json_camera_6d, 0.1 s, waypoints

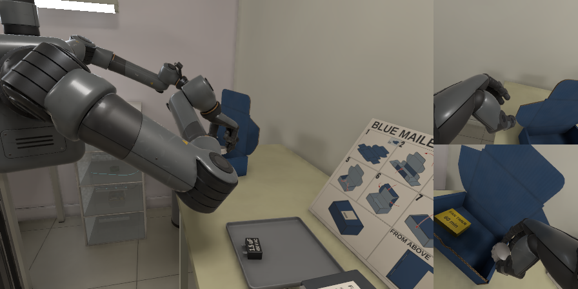R 18 12 881, -4 95 32, 83 -14 54, 31, tips 17 20 123, 26 71 125, 6 65 124, -13 42 56. L -43 -177 1155, 41 85 -34, -80 16 -58, 35, tips 17 -21 123, 26 -72 125, 6 -72 125, -13 -40 67. Base. Camera 407, 4 -95 -32
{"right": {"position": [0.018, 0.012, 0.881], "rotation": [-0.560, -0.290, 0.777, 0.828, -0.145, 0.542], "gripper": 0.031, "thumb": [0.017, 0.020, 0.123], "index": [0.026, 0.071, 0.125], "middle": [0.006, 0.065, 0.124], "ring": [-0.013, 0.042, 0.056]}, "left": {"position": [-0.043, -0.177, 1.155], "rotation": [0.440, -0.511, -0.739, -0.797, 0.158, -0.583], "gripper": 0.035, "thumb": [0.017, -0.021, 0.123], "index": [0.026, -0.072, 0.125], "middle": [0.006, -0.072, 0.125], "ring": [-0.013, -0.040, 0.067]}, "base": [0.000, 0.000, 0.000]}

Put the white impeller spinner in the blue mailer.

{"right": {"position": [-0.013, -0.009, 0.958], "rotation": [-0.530, -0.294, 0.795, 0.847, -0.134, 0.515], "gripper": 0.017, "thumb": [0.018, 0.031, 0.122], "index": [0.025, 0.065, 0.124], "middle": [0.006, 0.061, 0.122], "ring": [-0.013, 0.042, 0.056]}, "left": {"position": [-0.043, -0.177, 1.156], "rotation": [0.439, -0.512, -0.739, -0.797, 0.158, -0.583], "gripper": 0.035, "thumb": [0.017, -0.021, 0.123], "index": [0.025, -0.072, 0.125], "middle": [0.006, -0.072, 0.125], "ring": [-0.013, -0.040, 0.067]}, "base": [0.000, 0.000, 0.000]}
